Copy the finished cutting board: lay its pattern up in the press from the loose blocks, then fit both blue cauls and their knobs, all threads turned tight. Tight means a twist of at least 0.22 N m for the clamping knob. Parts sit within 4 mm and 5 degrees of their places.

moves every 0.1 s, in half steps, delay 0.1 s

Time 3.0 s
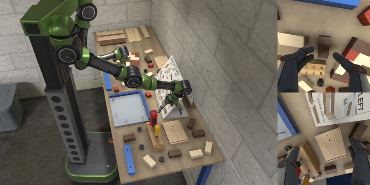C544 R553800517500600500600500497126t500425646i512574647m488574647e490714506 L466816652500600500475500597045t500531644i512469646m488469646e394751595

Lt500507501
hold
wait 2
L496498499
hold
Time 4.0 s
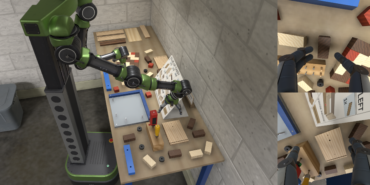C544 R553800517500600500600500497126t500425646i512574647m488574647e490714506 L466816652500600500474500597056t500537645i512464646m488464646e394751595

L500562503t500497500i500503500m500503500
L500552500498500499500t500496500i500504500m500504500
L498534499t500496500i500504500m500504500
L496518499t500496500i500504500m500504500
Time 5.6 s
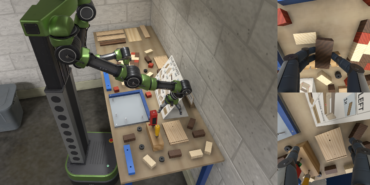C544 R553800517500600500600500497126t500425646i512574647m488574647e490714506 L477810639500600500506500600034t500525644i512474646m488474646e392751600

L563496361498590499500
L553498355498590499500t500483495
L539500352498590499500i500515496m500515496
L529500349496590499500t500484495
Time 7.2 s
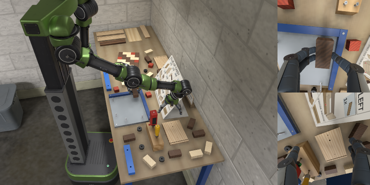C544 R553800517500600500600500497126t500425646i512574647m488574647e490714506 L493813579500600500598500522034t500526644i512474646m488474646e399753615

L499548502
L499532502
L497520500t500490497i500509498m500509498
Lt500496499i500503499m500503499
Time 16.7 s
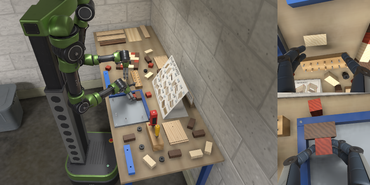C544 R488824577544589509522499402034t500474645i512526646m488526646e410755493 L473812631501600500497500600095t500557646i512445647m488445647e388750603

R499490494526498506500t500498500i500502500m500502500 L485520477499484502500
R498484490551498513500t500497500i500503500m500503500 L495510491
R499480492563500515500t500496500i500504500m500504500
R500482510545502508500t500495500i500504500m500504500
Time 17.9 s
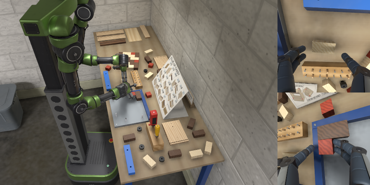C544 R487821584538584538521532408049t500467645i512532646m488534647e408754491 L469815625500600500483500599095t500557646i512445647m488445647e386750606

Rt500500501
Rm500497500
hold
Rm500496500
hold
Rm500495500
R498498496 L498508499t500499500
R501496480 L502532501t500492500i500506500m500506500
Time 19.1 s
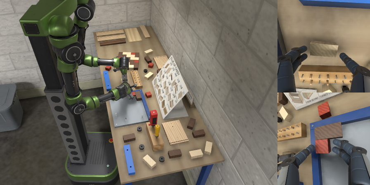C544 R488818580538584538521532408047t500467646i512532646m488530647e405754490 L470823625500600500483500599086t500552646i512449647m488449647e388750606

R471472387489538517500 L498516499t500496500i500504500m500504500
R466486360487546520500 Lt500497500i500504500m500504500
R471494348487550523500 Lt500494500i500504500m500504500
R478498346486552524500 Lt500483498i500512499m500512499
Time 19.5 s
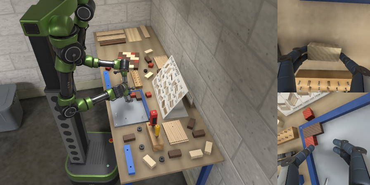C544 R484812562536590526500528404048t500467646i512532646m488532647e393752482 L470827625500600500483500599078t500548646i512453647m488453647e389751606

R487500343487552526500 L499488502t500473495i500520498m500520498
R496498343487552528500 L499460502t500477496i500519498m500519498
R504498342489552530500t500496500i500504500m500504500 L500430490500510500500t500480498i500517499m500517499
R513500344492552529500 L498412458500540500500t500486499i500513499m500513499
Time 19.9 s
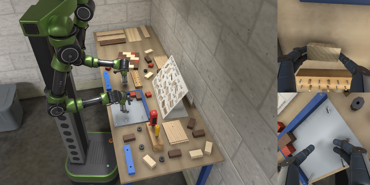C544 R480811534527596510466519408048t500467646i512532646m488532647e379748484 L470825625500600500483500599074t500544645i512454647m488454647e389751606

R521500343493552531500i500503500m500503500 L497414421500572500500t500490500i500510500m500510500
R531500343496552530500 L494436393500596500500t500493500i500507500m500508500
R540500342497546529500 L494464377499610502500t500494500m500507500
R549500344498532522500 L493486371499616502500t500493500
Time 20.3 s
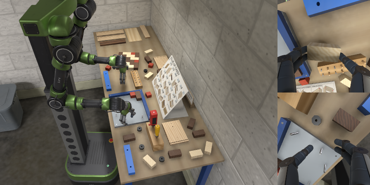C544 R483811506510600501436507423055t500463646i512536646m488536647e381749499 L469810614500600501519499598075t500546645i512454647m488454647e382748614

R556500347498518512500 L496496371497618500500t500491500i500508500m500508500
R563500351 L496498371497616500500t500490500m500509500
R569500353 L496504381497608500500i500509500
R578498355 L495516404497584500500
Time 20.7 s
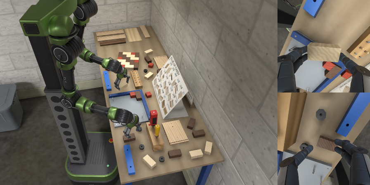C544 R492811479500600501425501434055t500463646i512536646m488536647e400754502 L469808591500600501579500561075t500546645i512454647m488454647e384746629

R584498360 L496526435497558500500t500490499
R588498368 L496520466498530499500
R584502383 L497510487
R568514409
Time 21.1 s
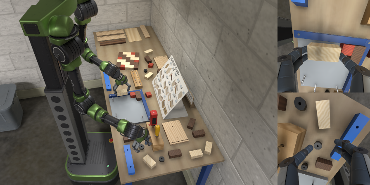C544 R507812453500600501425501434055t500463646i512536646m488536647e422754490 L468811577500600501597500524075t500546645i512454647m488454647e389747632

R546522440 L497500500497500500500
R524518470 Lt500491500i500507500m500507500
hold
Lt500492500
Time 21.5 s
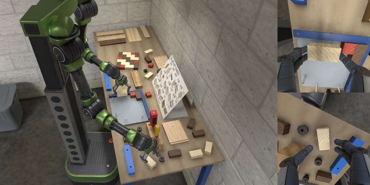C544 R517815440500600501425500434055t500463646i512536646m488536647e435751480 L468812577500600500597500523075t500546645i512454647m488454647e389747633

Lt500491500
hold
hold
hold
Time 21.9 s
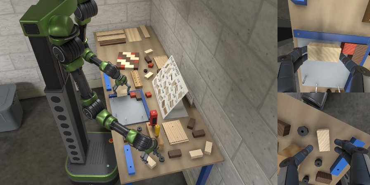C544 R517815440500600500425500434055t500463646i512536646m488536647e435751480 L468812577500600500597500523075t500546645i512454647m488454647e389747633

Lt500490500i500508500m500508500
hold
R496496502
hold
Lt500489499i500509499m500509499
hold
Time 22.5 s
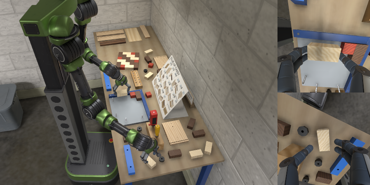C544 R517815440500600500425500434055t500463646i512536646m488536647e435751480 L468812577500600500597500523075t500546646i512454647m488454647e389747633

hold
R497528500t500502500i500498500m500498500 L499522502503502500500t500490500i500508500m500508500
R496554502499500502500t500504499m500497500 L499542504t500492500i500507500m500507500
R496564502t500513498i500491499m500490499 L499554504t500493500i500506500m500506500
R499552502t500505500i500493500m500495500 L497548503
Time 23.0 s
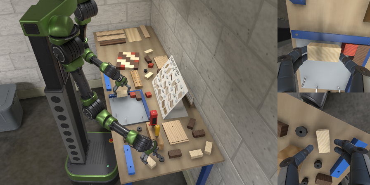C544 R517819440500600500425500434053t500464646i512535646m488535647e435751480 L468815577500600501598500522075t500546645i512454647m488454646e390747632

R499534502t500504500i500495500m500495500 L497534503t500492500m500507500
R499518502t500500501i500496501m500495501 L496520502t500494500i500505500m500505500
Rt500502500i500499500m500498500 Lt500498500i500502500m500502500
R497498500t500511497i500492498m500492498 L497498500501500496500t500501500i500499500m500499500
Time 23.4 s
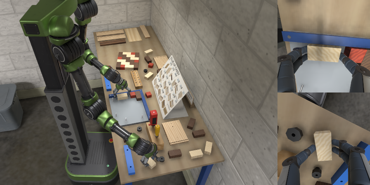C544 R517827440499600500425499434039t500471645i512528646m488528647e436750479 L468822578500600501598500522076t500546645i512454647m488454646e390747631

Rt500520494i500486496m500486496 L497488500505500484500t500502500i500498500m500498500
R497490500t500521493i500484496m500484495 L497480500508500471500t500503500i500496500m500496500
R497466503t500519494i500484496 L512482504507500472500t500504500i500495500m500495500
R494438511t500516495i500485496m500485496 L525490510t500505500m500495500
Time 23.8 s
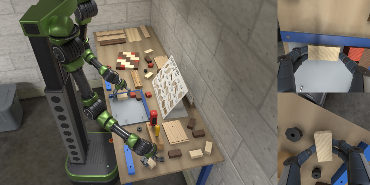C544 R517827440500600500425499434034t500475645i512526646m488526646e436750479 L468821578508600504597491522080t500549645i512452647m488452646e391747635

R479422542500496500500t500515495i500486496m500486496 L531498512m500498500
R460422578500490500500t500514496i500487497m500487497 L528500513
R441438612500482500500t500513497i500488497m500488497 L522498510
R430456629500478500500t500512497i500489497m500489497 L518498509
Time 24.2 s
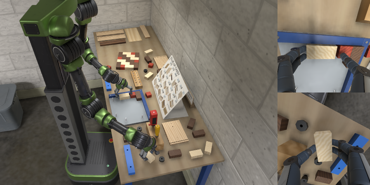C544 R514815446500600499427499432034t500475645i512526646m488526646e430752484 L473820579515599505596485522089t500553645i512448647m488447646e391747634

R422474638502476501500 L511498506
R418484637502474501500m500490497 L505500504
R415492637502472501500t500511497i500490498
R415496634502468501500 Li500503501m500504501
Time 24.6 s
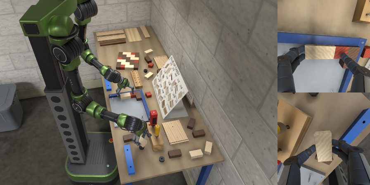C544 R501809470500600499437499422034t500474645i512526646m488526646e413755496 L476820580515599505596485522091t500553645i512445646m488445646e390747631

R417498636502462501500 Li500504501
R422498638502456501500 Lm500505501
R447490642503448500500 Li500505500
R479482645503442500500t500510497m500491497 Li500506500m500506500
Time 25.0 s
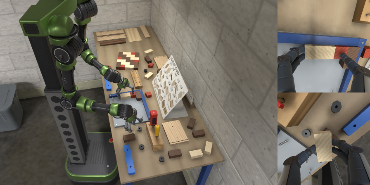C544 R486808494500600499456499410034t500474645i512526647m488526646e395753501 L476820580515599505596485522091t500553645i512445647m488445646e390747631

R521472640502442501500
R552466627502450501500 Lm500506500
R564466603503462503500 Li500505500
R557472579504474501500t500512497m500491498 Lm500506501
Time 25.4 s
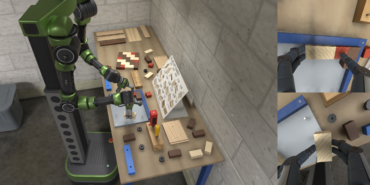C544 R487804518500600498489498401034t500474645i512526647m488526646e399754495 L475820580515599505596484522090t500553645i512446646m488446646e390747631

R536482547 Li500506501
R515492523503494500500 Li500507501m500507501
Lm500508501
Li500508501
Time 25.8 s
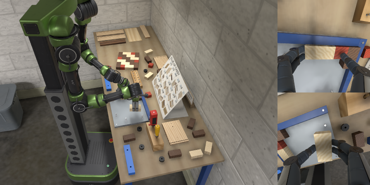C544 R495800529500600499500499400034t500474645i512526647m488526646e411755495 L476820580514599505596485522091t500553645i512445646m488445646e390747632

Lm500508501
hold
Li500508500m500508500
hold
Lm500509500
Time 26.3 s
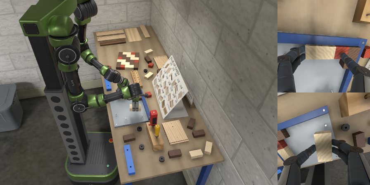C544 R495800529500600500501500400034t500474645i512526647m488526646e411755496 L475820580514599505596485522089t500553645i512447646m488447646e390747632

Li500508501
Rt500510497m500491498
R501500498
hold
Lm500509501
hold
Li500508501
hold
Li500509500
R500500503 L494498498
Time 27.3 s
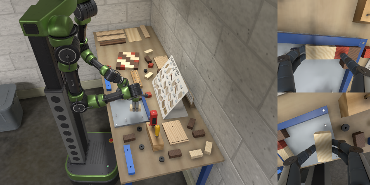C544 R495800529500600500501500400034t500474645i512526647m488526646e411755496 L475820580514599505596485522089t500553645i512447647m488447647e390747632

R501504506500498500500 L477494494
R498506512 L472478493498498499500i500504500m500505500
R495510516500496500500 L482454501498496499500m500501500
R492514522 L511446524497474500500t500497500
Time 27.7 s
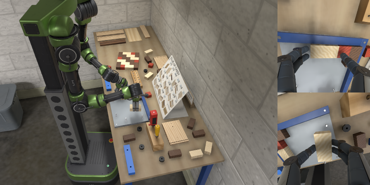C544 R495801530500600500501500400034t500474645i512526647m488526646e411755496 L472818579515599505596484523083t500553645i512453647m488454647e390747634

R490518525500496500500 L544460564492440501500i500498500m500498500
R488520537500494500500 L570482595489410501500t500495500i500501500m500501500
R486522556500490500500 L583494613486396499500t500498500i500503500
R484522574500486500500 L590498618487390497500t500491500i500509500m500508500
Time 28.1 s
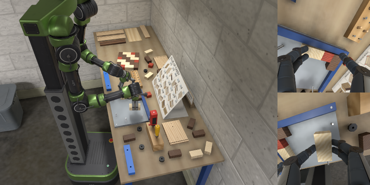C544 R493805536500600500505500400034t500474645i512526647m488526646e411755495 L480811591512599504581487558080t500550645i512452647m488452647e387748628

R480522592500484500500 L590498621487388494500t500495500i500504500m500504500
R476516604500482500500 L590498621489388491500t500492500i500505500m500505500
R473510614501482498500 L589500623492388488500t500497500i500502500
R474510605501482498500 L589500623494386488500t500495500i500505500m500505500
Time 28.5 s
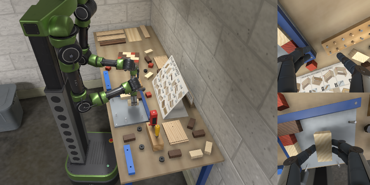C544 R490809552500600499515499401034t500474645i512526647m488526646e415755497 L497811612513599503525493597067t500542646i512458647m488458647e398753611

R478518582503486500500 L589498623496386486500t500498500i500502500m500501500
R486522550 L588498620498388486500t500490499i500507499m500507499
R491516524502496501500 L587498616500392487500t500497500i500503500m500503500
L575506599502406488500t500492499i500506499m500507499
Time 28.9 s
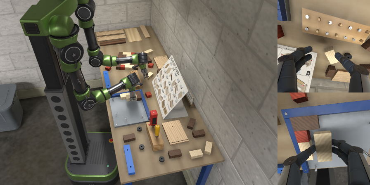C544 R487812566500600499522499403034t500474645i512526647m488526646e419754500 L513812634517598510457498590056t500536645i512463646m488463647e422754607

L554520574502430491500t500502500i500500501m500501500
L530526545502458494500i500499500
L512516520503480497500m500498500
Li500499500
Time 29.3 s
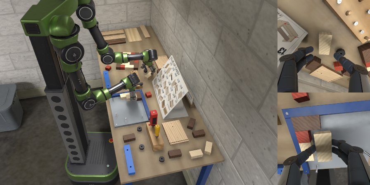C544 R487812567500600499523499403034t500474645i512526647m488526646e420754501 L523815647516597518425500566054t500536645i512465647m488465647e441751611

hold
hold
hold
hold
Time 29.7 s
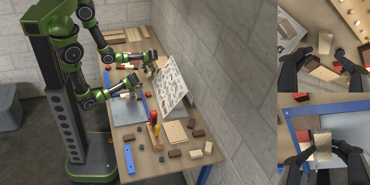C544 R487812567500600499523500403034t500474645i512526647m488526646e420754500 L523816647516597518424500565056t500537645i512464647m488464646e443751611

R500520497500500497500 L497528497t500498500i500502500m500502500
R500540497499500494500 L494552498t500490499i500508499m500508499
R500550497t500511497i500489496 L494562498500502500500t500495500i500505500m500505500
R500546500 L497552497t500496500i500505500m500505500
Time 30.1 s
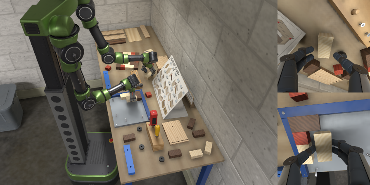C544 R487817566501600499523499403034t500474645i512526647m488526646e419754500 L522822647516597518424500565047t500532645i512468646m488468646e443751611

R500532500501500498500 L498534499t500496501i500504501m500504501
R500520500t500509498i500492498m500494499 L498518499500500500500i500504500m500504500
Rt500503500i500497500m500498500 Lt500496500i500505500m500505500
R498500496504500501500t500499500i500501500m500501500 Lt500496499i500504499m500504499
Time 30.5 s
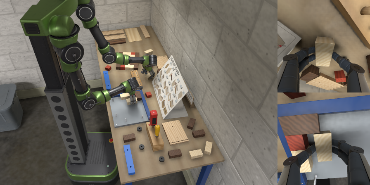C544 R487823567502600499523499403035t500474645i512526646m488526646e420754501 L522828647516597518424500565039t500528646i512472647m488472647e445750611

R498488493528500507500t500498500i500502500m500502500 Lt500488497i500509498m500509498
R498478493552502511500t500497500i500503500m500503500 L498492499t500482493i500514496m500514496
R499480507548502510500t500496500i500504500m500504500 L498468499t500483494
R498488524t500495500i500504500m500504500 L497440497t500484495
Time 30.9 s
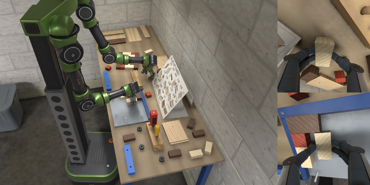C544 R487820566498598519522519404040t500471645i512529646m488529647e418754499 L522827647516597518424500565034t500525644i512474646m488474646e445750611

R498496534 L498426499t500486496m500513497
R496498533 L497428500
R497498526i500501500m500501500 L497452500t500487496i500513497
R497498520 L498476499m500512497
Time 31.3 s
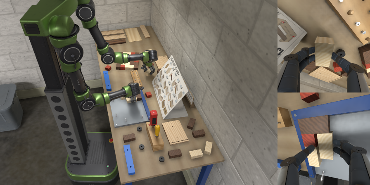C544 R487820572496597525522525406048t500467645i512532646m488532647e419754499 L522815647516597518424500565034t500525644i512474646m488474646e442751611

R497500513 Li500512497
Lt500488497
Lm500511497
hold
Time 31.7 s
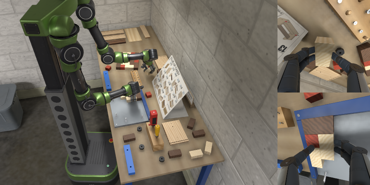C544 R487820574496597525522525406050t500467645i512534646m488534647e420754500 L522814647516597518424500565035t500525645i512474646m488474646e442751611

R497498500m500498500
Ri500498500 L497498500i500511497
hold
Lt500488497
Rm500497499
R498498496i500497500 L495496496501498498500
R499496482m500496499 L479484481499492489500
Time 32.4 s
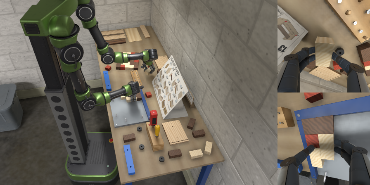C544 R487820574496597525522525406050t500467645i512534647m488534647e420754500 L522814647516597518424500565035t500526645i512474646m488474646e442751611

R504488467 L460472460498482478500
R502468468i500499500m500499500 L433472430493466461500
R494448475498498499500i500501500m500501501 L413480407490450448500
R464452461491490498500m500502501 L403492394480432445500
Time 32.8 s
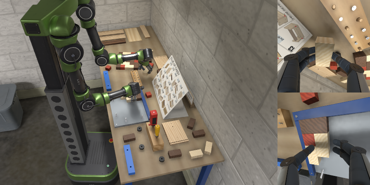C544 R488816570497597525522525406047t500467645i512531647m488531646e418754499 L515810639529594519417515554035t500526645i512474646m488474646e431753608

R435470435483482496500t500496500i500505500m500505500 L407502392470420451500
R411486410478476495500i500504500m500504500 L416508397463410463500
R404488402474472494500 L425512399458406476500
R407472405477474494500 L437512403460406489500
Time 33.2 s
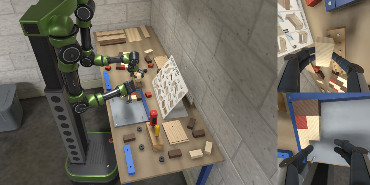C544 R476811558497599515532515407054t500463645i512535647m488535647e409755494 L499810620544586523411545504035t500526645i512474646m488474646e406754606

R418452414477476494500 L447512403464406500500
R436444433483482496500 L461510405473408511500
R455450454487486497500 L475506400479410519500
R474468474 L498498393480412528500
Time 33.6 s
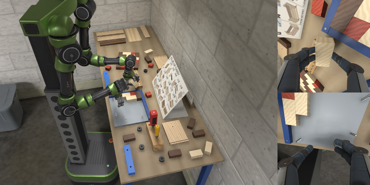C544 R462803543500600503545502411055t500463645i512536647m488536647e395752487 L490812603529591529426540446035t500526645i512474646m488474646e401753608

R489484488496496499500 L517490383480410535500
L530482373474404536500
L535476367472400531500
L534484365470400525500
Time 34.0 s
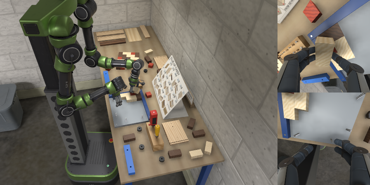C544 R460800541500600500548500412055t500463645i512536647m488536647e393752485 L492811582495597524462520410035t500526645i512474646m488474646e416755606

L532496371469406519500
L530512396474424513500
L530522427481446505500
L524520460489470501500
